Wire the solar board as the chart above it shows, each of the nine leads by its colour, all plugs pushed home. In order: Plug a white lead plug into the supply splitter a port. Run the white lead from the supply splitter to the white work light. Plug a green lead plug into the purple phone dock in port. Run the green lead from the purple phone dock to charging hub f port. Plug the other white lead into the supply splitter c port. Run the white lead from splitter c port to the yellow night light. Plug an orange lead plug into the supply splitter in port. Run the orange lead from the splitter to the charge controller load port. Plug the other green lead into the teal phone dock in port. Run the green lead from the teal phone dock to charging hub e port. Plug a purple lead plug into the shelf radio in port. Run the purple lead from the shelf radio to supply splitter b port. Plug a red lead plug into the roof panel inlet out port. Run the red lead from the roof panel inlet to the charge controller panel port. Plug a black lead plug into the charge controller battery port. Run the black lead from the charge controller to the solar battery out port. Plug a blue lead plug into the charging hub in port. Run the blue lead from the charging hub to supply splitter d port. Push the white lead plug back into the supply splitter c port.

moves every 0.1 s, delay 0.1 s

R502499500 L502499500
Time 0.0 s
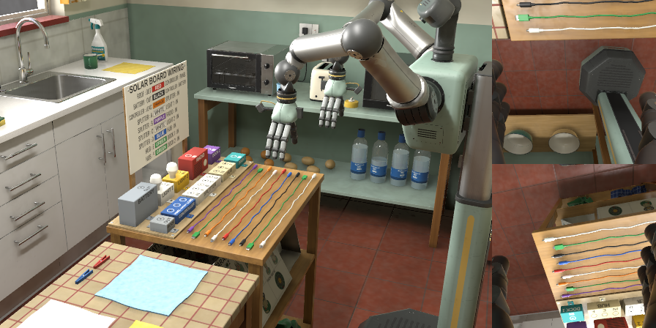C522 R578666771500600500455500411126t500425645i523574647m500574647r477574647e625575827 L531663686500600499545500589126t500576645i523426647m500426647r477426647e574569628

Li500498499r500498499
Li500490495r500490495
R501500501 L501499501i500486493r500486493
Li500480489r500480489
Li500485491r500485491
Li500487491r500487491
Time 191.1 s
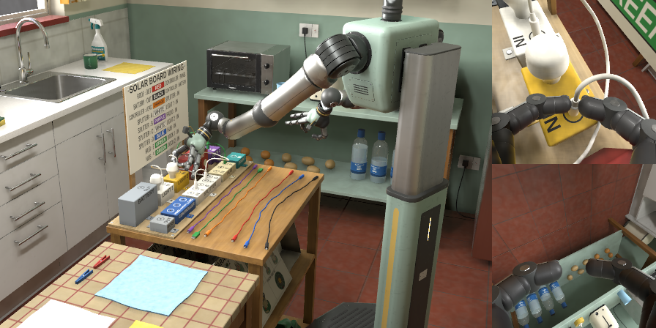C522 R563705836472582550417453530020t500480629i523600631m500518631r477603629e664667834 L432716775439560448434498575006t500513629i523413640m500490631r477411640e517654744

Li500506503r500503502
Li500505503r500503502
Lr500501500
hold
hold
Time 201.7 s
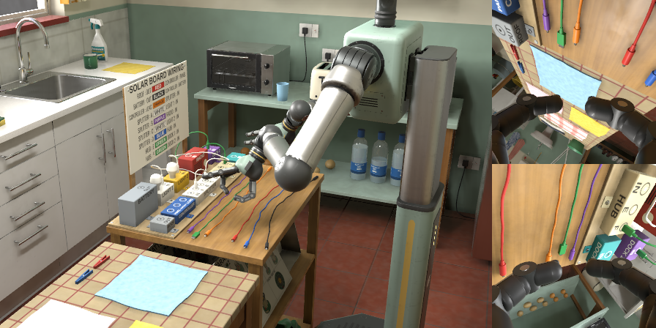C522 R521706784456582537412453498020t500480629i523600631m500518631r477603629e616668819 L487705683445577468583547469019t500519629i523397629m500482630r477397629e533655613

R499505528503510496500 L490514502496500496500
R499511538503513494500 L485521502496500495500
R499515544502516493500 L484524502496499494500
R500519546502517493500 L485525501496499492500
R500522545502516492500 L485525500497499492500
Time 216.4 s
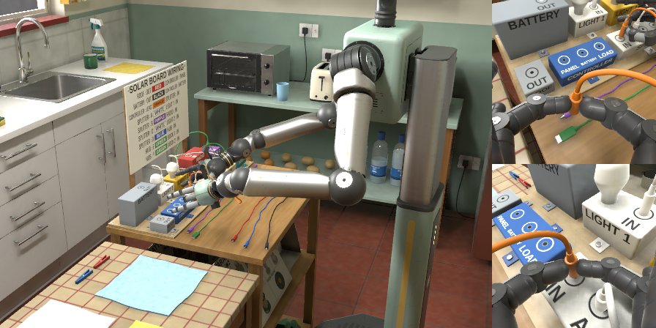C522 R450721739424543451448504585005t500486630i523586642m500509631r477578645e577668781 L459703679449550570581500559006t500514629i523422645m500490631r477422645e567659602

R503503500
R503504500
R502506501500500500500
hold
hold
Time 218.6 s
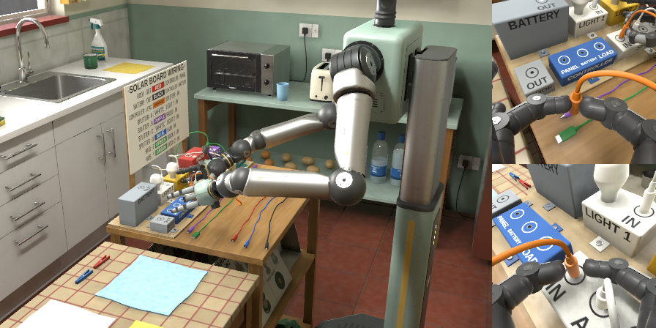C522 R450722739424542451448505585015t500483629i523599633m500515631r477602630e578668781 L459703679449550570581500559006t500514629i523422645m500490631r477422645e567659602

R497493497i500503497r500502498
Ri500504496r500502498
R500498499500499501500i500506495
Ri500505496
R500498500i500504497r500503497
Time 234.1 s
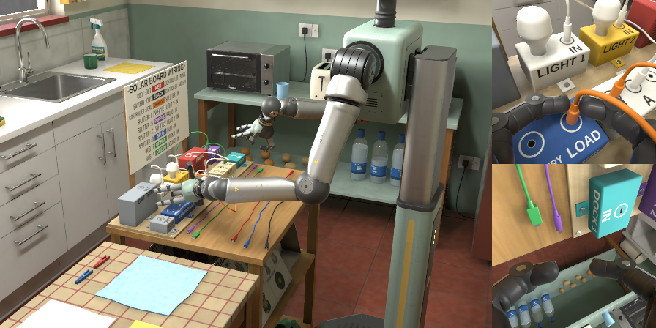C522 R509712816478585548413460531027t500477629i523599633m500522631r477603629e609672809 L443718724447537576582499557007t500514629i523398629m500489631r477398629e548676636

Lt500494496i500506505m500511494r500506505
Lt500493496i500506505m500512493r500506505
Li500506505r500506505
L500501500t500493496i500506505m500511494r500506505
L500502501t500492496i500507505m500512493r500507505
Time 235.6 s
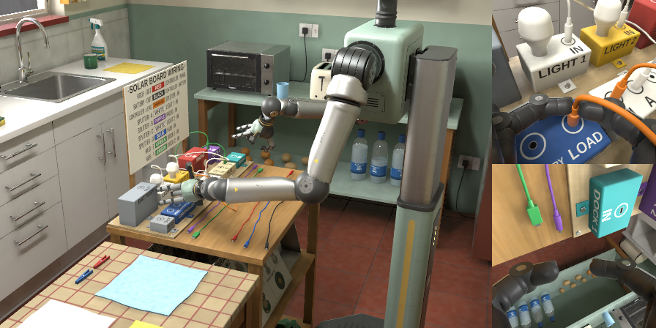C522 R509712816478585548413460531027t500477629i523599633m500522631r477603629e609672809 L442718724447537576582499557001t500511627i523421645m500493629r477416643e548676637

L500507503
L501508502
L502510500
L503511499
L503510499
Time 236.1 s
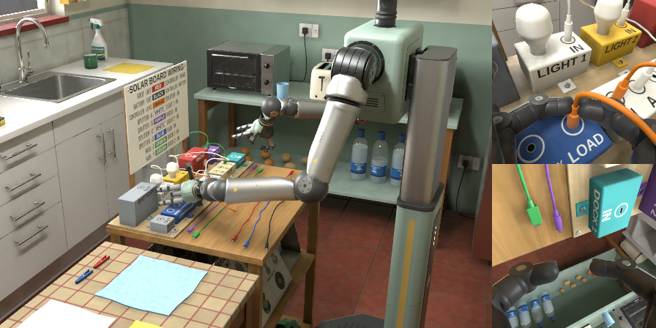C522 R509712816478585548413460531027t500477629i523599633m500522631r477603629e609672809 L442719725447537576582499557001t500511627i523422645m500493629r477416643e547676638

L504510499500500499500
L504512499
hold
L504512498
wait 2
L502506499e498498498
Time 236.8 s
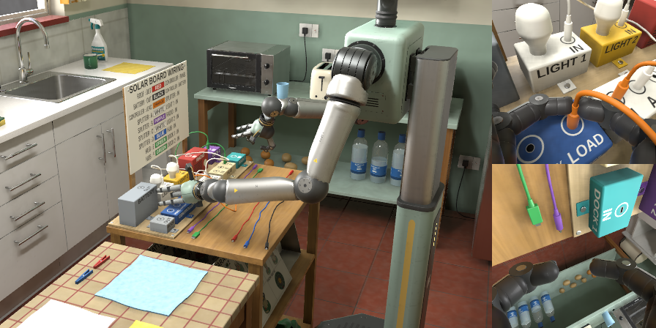C522 R509712816478585548413460531027t500477629i523599633m500522631r477603629e609672809 L442719725447536576582499557001t500511627i523422645m500493629r477416643e547676638

L501500500
L501500500t500496498i500494497m500508496r500492495
L501500500t500502500i500486492m500498499r500486490
Lt500506501i500477485m500492501
Lt500507502m500491502r500486489
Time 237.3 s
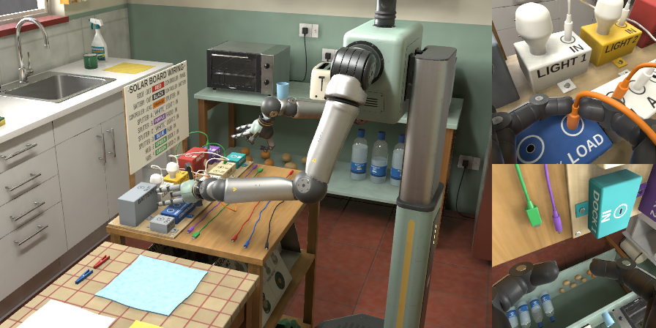C522 R508712816478585548413460531027t500477629i523599633m500522631r477603629e609672809 L442719725447538576582498557002t500512628i523417643m500492629r477411640e547675637

Lt500506502i500488491m500491502
Lt500504501m500495501
Lt500501500i500498498m500499500r500497497
L502498498
L509494488498500499500t500504500m500497500r500499499
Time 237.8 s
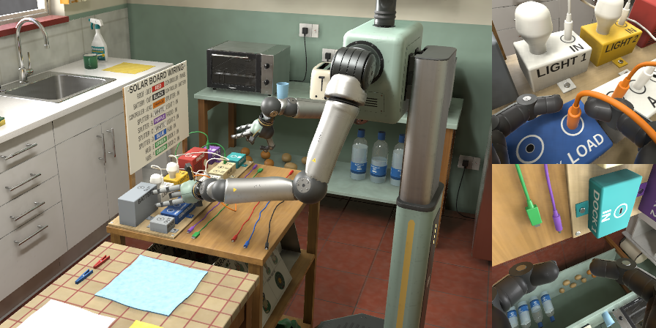C522 R508712816478585548413460531027t500477629i523599633m500522631r477603629e609672809 L442720725447537576582498557019t500519629i523397629m500483631r477398630e547675637

L516490477495500497500t500507500i500498498m500493500r500497497
L521483471491500494500t500510501m500490500
L521478469488500493500t500510502m500491500r500497497
L518481476488500499500
L514487484489499506500t500505501
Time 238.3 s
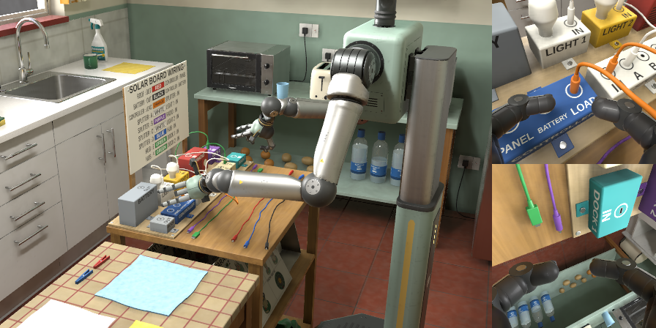C522 R509711816478585548413460531027t500477629i523599633m500522631r477603629e609672809 L450713713450551570582500558034t500526629i523400631m500474631r477399631e552672625

L510492489489499511500t500502500i500497497
L509495491488499513500t500501499m500499500
L509497492487499512500
L508498492486498511500
L508500492485498511500
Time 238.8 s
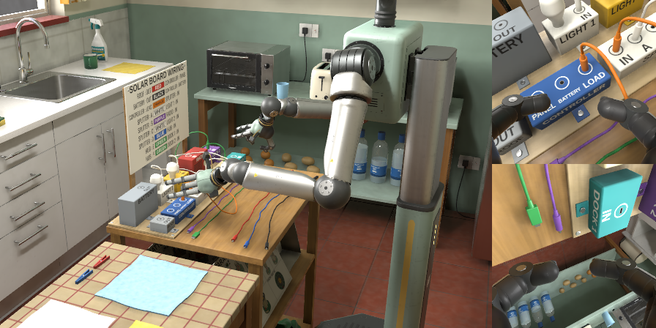C522 R509712816478585548413460531027t500477629i523599633m500522631r477603629e609672809 L455709706439555557578527557042t500531629i523400631m500471631r477399631e560670617

L507500492485499509500
L507501492484499508500
L506501492483499507500
L506501492482499505500e497499499
L505502492482499503500
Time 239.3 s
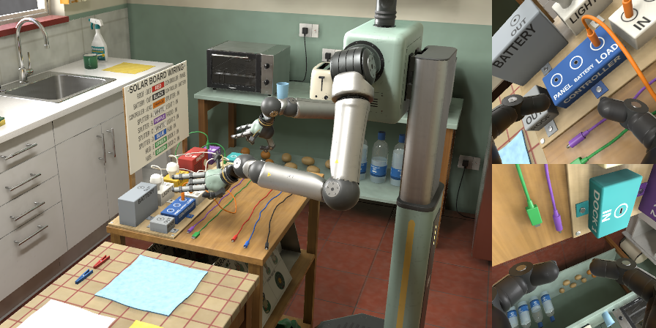C522 R508712816478585548413460531027t500477629i523599633m500522631r477603629e609672809 L459710701429559539570555546042t500531629i523400631m500471631r477399631e565670616

L505503492482500502500
L505503492482500501500
L505503492482500500500
L504503492482501499500
L504504492482501498500
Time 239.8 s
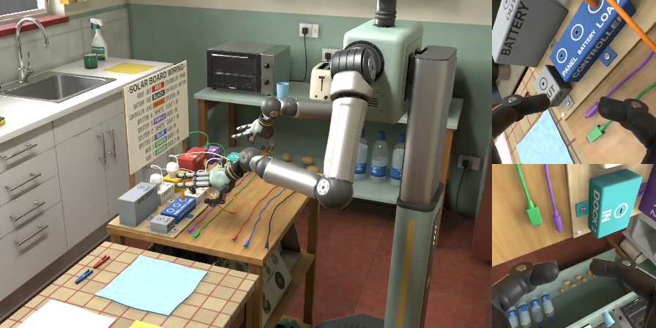C522 R508712816478585548413460531027t500477629i523599633m500522631r477603629e609672809 L461712696427566517568569524042t500531629i523400631m500471631r477399631e560669616

L503505492482501496500
L503505492482501494500
L502505491483502493500t500497500i500498498m500502500r500498498
L502506491484502492500t500494500m500505500
R501500500 L502506491485502491500m500505500
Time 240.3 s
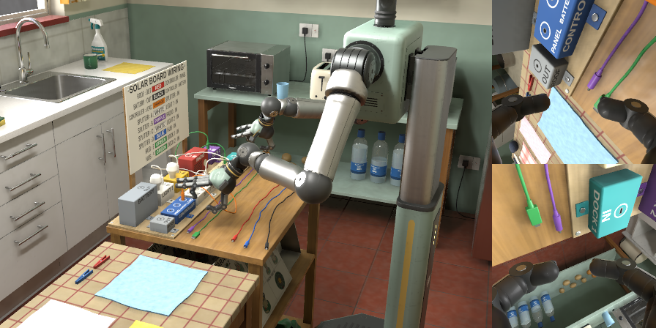C522 R508712816478585548413460531027t500477629i523599633m500522631r477603629e609672809 L462715691433574496574567499041t500530629i523400631m500471631r477400631e546665617

R500503502499500498500 L501507492486503489500m500505500
R499508503497501495500 L501509492487504488500t500497500m500504500
R499514502497501494500 L500510491488504487500
R500518500498500494500 L498510491489504487500t500500499m500504498r500498498
R501518499498500494500 L497512491491504486500t500501500m500501500r500497497
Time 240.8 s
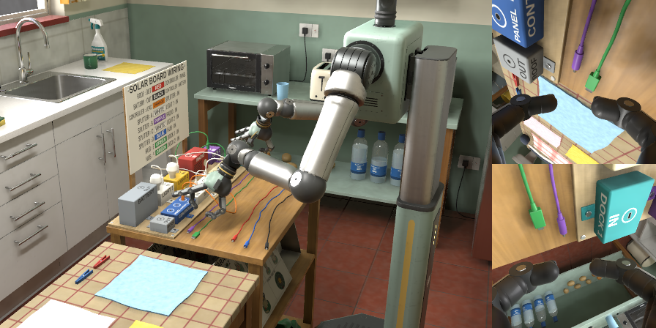C522 R508716817484588545411467533027t500477629i523599633m500522631r477603629e606673806 L462721685449583479585547479029t500524629i523400632m500478631r477400632e544669625

R501519498498499494500 L496513491493505485500t500501499m500502499
R500519497498499494500 L496511492495504487500t500497498i500499499m500506498r500499499
R500518498498499494500 L497508494497502490500t500498500i500496496m500499501r500497498
R500510499 L498504497499501495500i500496496m500498501
Lt500500501i500496496r500496496
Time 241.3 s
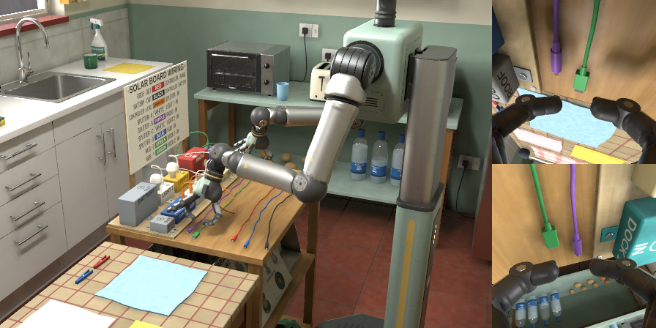C522 R508726816494591542408479532027t500477629i523599633m500522631r477603629e601674801 L460727680468590471592522468023t500523628i523401633m500482629r477401633e547675638

R502499500
hold
hold
R500499500
hold
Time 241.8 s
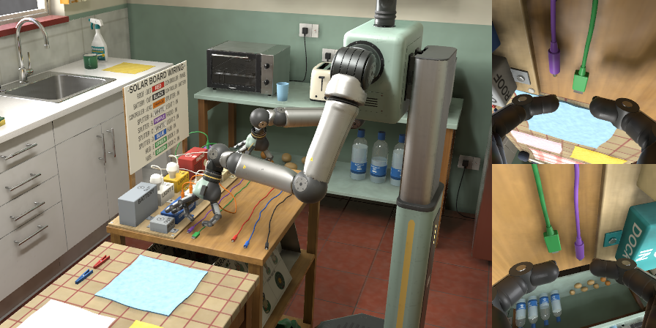C522 R508727816494591542408479532027t500477629i523599633m500522631r477603629e601674801 L460728680469591471592521467027t500523629i523401632m500479631r477397629e547676638

R500499500
hold
hold
R518499498500500495500 L513497491497500495500
R535499496499501491500 L524496482494500490500
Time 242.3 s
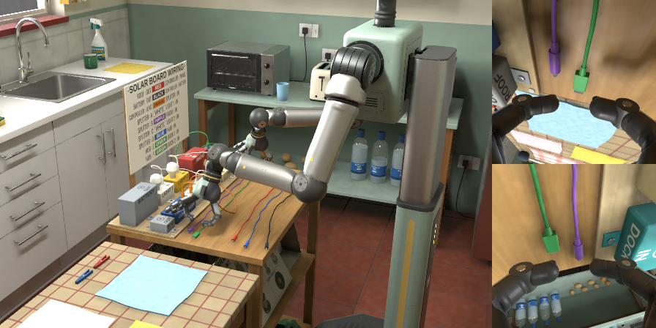C522 R508727816495591542407480532027t500477629i523599633m500522631r477603629e601674801 L461728680470591471592520467027t500523629i523401633m500479631r477397629e547676638

R542499495499501489500 L529495478493500489500
R542499495500500489500 L529494478493500489500
R542499496500500489500 L528495478493500489500
R539501497499501489500 L525497480493500489500
R523509498499501493500 L516506488495500493500
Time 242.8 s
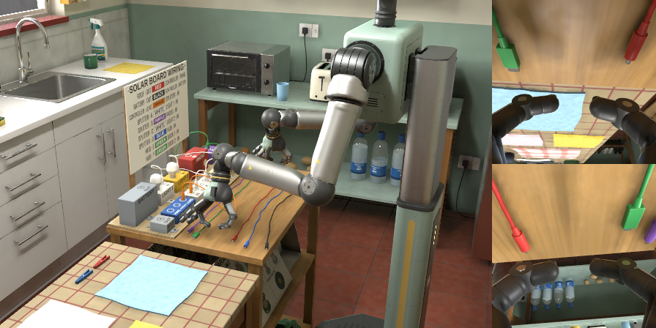C522 R531727813514590541406499533027t500477629i523599633m500522631r477603629e612678798 L476725668489591459594496466027t500523629i523401633m500479631r477397629e552676634

R506517499 L505516496
R501517500501500499500 L500517500
R501513500 L501513501
R506507498 L507507498i500495495
R511502496i500505495 L513503496i500496497
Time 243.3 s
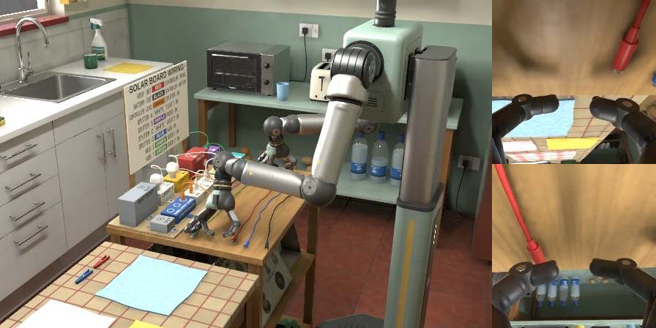C522 R535734813518590541406503534027t500477629i523600631m500522631r477603629e614678798 L478732666492590457594492466027t500523629i523398629m500479631r477397629e553676634

R515500495i500504496 L517500494i500497497
R516500495 L519500493i500498498
R516500494i500504496e512503494 L519499493i500501500
R515500494e511503494 L519499493i500502502
R516500495e512501497 L520499493
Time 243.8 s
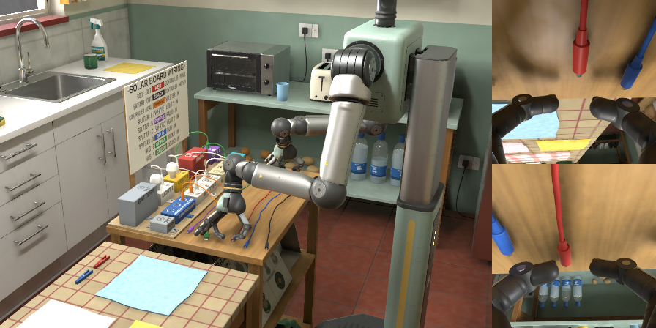C522 R542734810517590541406503534027t500477629i523603629m500522631r477603629e621679797 L487732662492590457594492466027t500523629i523396628m500479631r477397629e559675629

R516499495i500502498e513500500 L519499493
R516499495 L519500493
R514499496i500501499 L518499494
R507493498i500499501 L510492497i500501501
R498487501i500500499 L499487501
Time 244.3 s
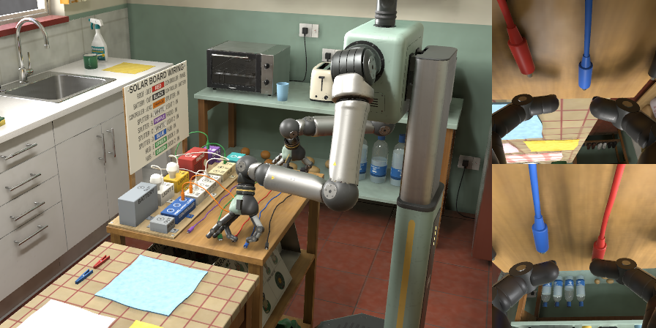C522 R550734808518590541406503533027t500477629i523603629m500522631r477603629e628680797 L497732659492590457594492466027t500523629i523397628m500479631r477397629e566674622

R483488506500500502500i500500499 L484488510501499502500
R471491510500500504500 L474492519503499505500
R466492513500500505500i500502498 L470494523504500506500
R465492513500500506500i500502498 L469494523504501505500
R466492512500500507500 L470493522504501506500
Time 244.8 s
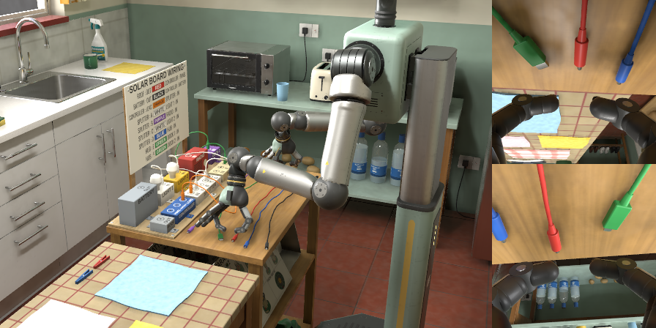C522 R537729812512591541406498534027t500477629i523599632m500522631r477603629e621679797 L485727667487591460594499466027t500523629i523397629m500479631r477397629e560675627

R467493511501500506500 L471494522504500506500
R467496512501499506500 L471497522504500506500
R465499512500499506500i500502498 L469501522504500506500
R466501511500500506500 L470503522503500506500
R466501511501500506500 L470502522504501506500
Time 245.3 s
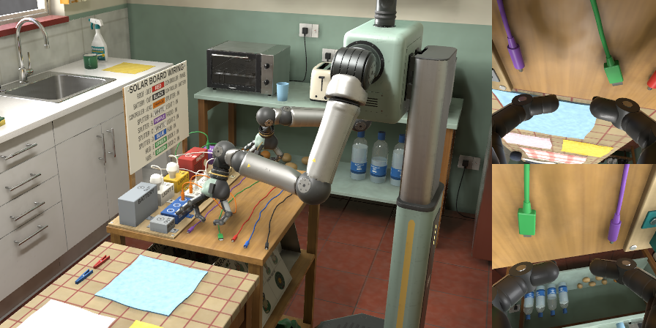C522 R517727819503591541407488533027t500477629i523598634m500522631r477603629e607676800 L468726679477591466594511467027t500523629i523397629m500479631r477397629e549676637

R467501512501499506500i500505495 L471502521504501506500
R469501511500499506500 L473502521504500506500
R482501506500500504500i500506495 L484501513
R495499502 L495499504
R501498500i500503498
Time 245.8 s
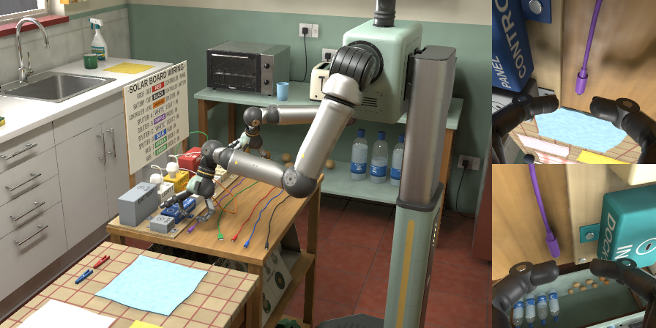C522 R502728824495591542408480533027t500477629i523599632m500522631r477603629e596671802 L454728689470591471592520467027t500523629i523397629m500479631r477397629e540675646

Ri500502498
hold
hold
R501500500i500501499
hold
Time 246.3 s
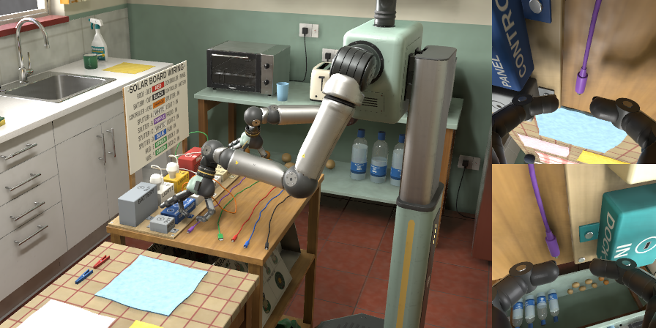C522 R502728824495591542408479533027t500477629i523602630m500522631r477603629e596671803 L455728689470591471592521467027t500523629i523397629m500479631r477397629e541675646

hold
hold
R519498499499500495500 L513497491497500496500
R535496498498500489500 L524495481494500491500
R542496496498500487500 L529495477493500489500
R542496496499500487500 L529495477493500489500
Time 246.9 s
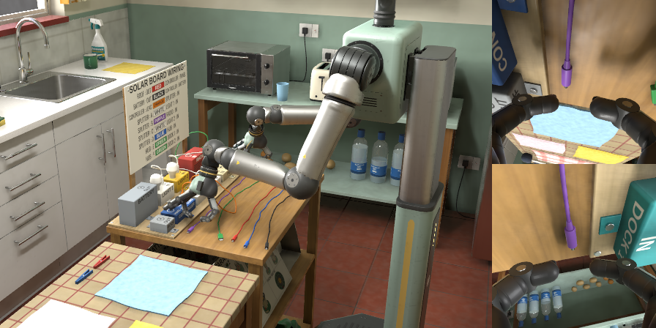C522 R510727823502591541406487533027t500477629i523602629m500522631r477603629e599673801 L460727685475591467593513466027t500523629i523397629m500479631r477397629e542675644

R541496497499500487500 L528495478492500489500
R537497498499500487500 L525497480493499490500
R522507499499500492500 L515506488496499493500
R508516500 L505516496498500497500
R501517500 L501517500
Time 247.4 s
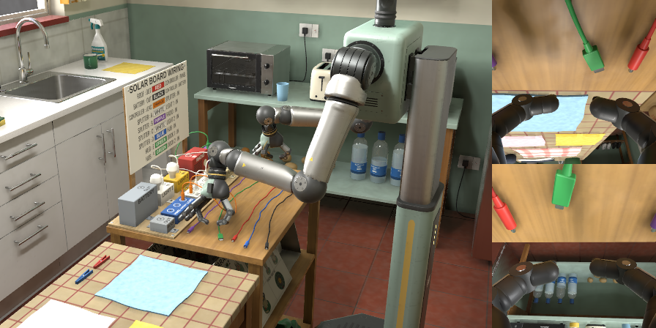C522 R529727821521590539406508533027t500477629i523602629m500522631r477603629e607677797 L473726674492590457594493466027t500523629i523397629m500479631r477397629e547676640

R501513499 L501512500
R506506498 L506506498
R511501496500500500500 L512501497
R514499495 L516499495
R516499495 L518499493
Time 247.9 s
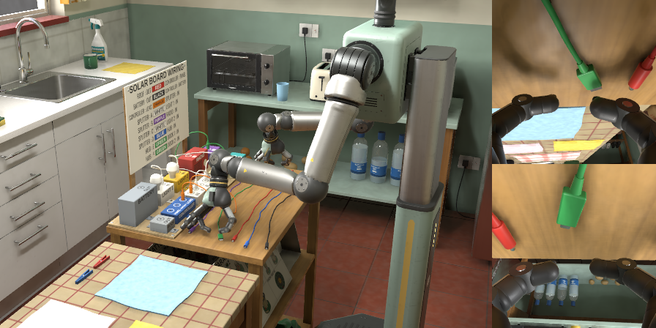C522 R532733821521590539406508533027t500477629i523603629m500522631r477603629e609678798 L475732673492590456594492466027t500523629i523397629m500479631r477397629e548676639

R516499495 L520500492
R516499495 L520500493
R516500495 L520499493
R516500495 L519499493
R516499495 L520499492
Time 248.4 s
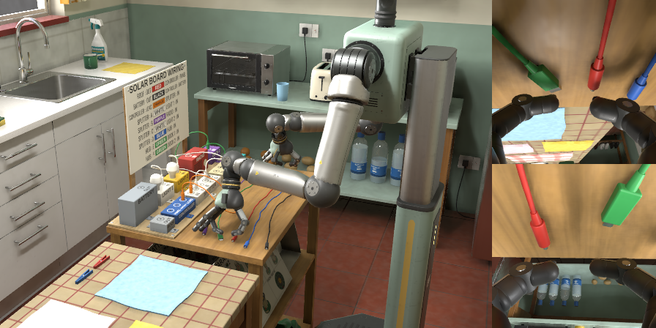C522 R540733818521590539406508533027t500477629i523603629m500522631r477603629e618679797 L486732670492590457594492466027t500523629i523397629m500479631r477397629e556676632

R514498495 L518498493
R508493498 L510493497
R499488500500501500500 L500488501500499501500
R487488497502505503500 L490488504500495504500
R479491493504509507500 L484491507501490507500
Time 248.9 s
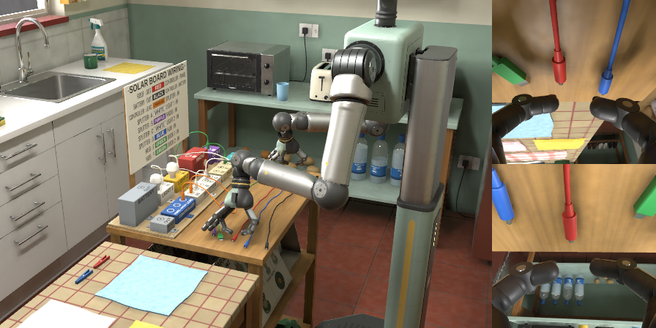C522 R545730816521590538406508533027t500477629i523603629m500522631r477603629e622680796 L492730667491590457594493466027t500523629i523397629m500479631r477397629e559675628

R477493492505511508500 L482494508502489509500
R477494492505511508500 L482495508502489510500
R478498492505511509500 L483499508501489510500
R477503491504511509500 L483504508501489510500
R477506492504511509500 L483506508502489510500
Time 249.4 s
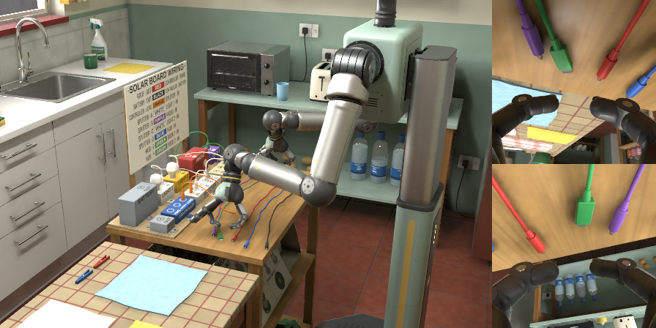C522 R532727812516589543415491551027t500477629i523603629m500522631r477603629e612678799 L482727671486589457599509486027t500523629i523397629m500479631r477397629e551674630

R478506492504510508500 L484506508502489509500
R487503495503506505500 L491503505501493506500
hold
R502499500
L502499500
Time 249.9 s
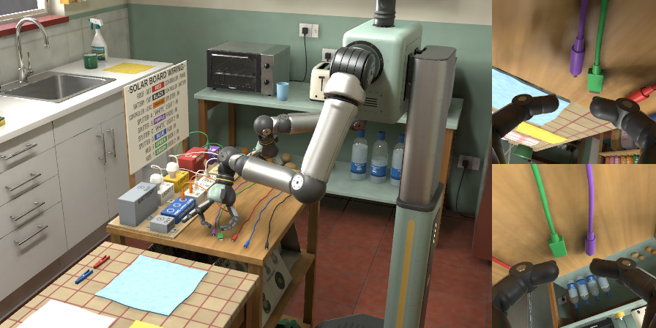C522 R523730809513588546424479562027t500477629i523603629m500522631r477603629e604675800 L475730674481588456598521501027t500523629i523397629m500479631r477397629e546673633

hold
hold
R505506501499498500500 L502502501500496500500
R510513501499497500500 L505504503500492499500
R509516501 L507504504500490499500
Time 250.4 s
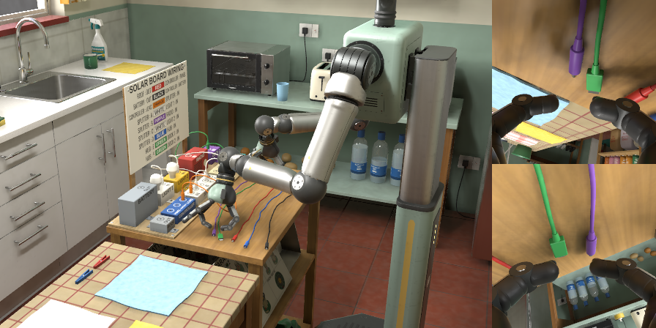C522 R524731810512588546423479561027t500477629i523603629m500522631r477603629e605676800 L475730674482588456598521503027t500523629i523397629m500479631r477397629e545673633

R503514501 L507505503500490500500
R501511500 L504509501500494500500
R500508500 L502512501
L502512500
R501503500t500499501 L501509500
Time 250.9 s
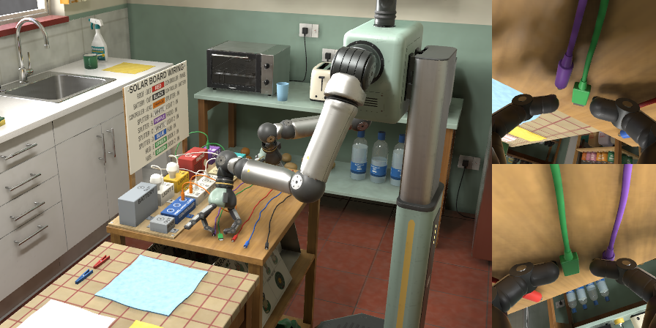C522 R526737810512588546422480560026t500478628i523603629m500522631r477603629e607676800 L478735676489588454597520516027t500523629i523397629m500479631r477397629e545675637

Rt500498502
R500503500 Lm500499501
hold
R500503500501500501500t500497503
Lt500501502
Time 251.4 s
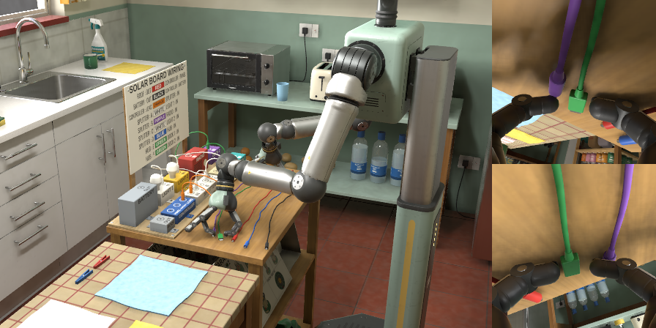C522 R526737810512588545422480560025t500478627i523603629m500522631r477603629e607676800 L478736676489588454597520516026t500523628i523397629m500479630r477397629e545675638

Rt500496503
hold
R501503501t500496504 L500503500m500499502
R502504502t500499503m500498500 Lt500500502m500501501
Rt500503502m500495500 Lt500496501m500504501
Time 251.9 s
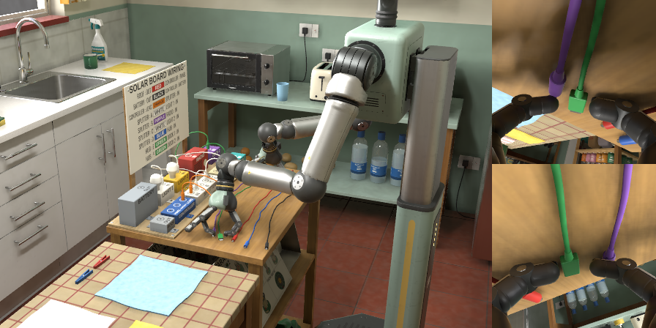C522 R526737810512588545422480559026t500478628i523603629m500522631r477603629e607676800 L478736676489588454597520516026t500523628i523397629m500479630r477397629e545675638

Rt500504501 Lm500504501
Rm500495500 Lt500496501m500504501
Rt500503501m500495500 Lt500497501m500504501
Rm500495500 Lm500504501
Rt500503501m500495500 Lt500497500m500504501
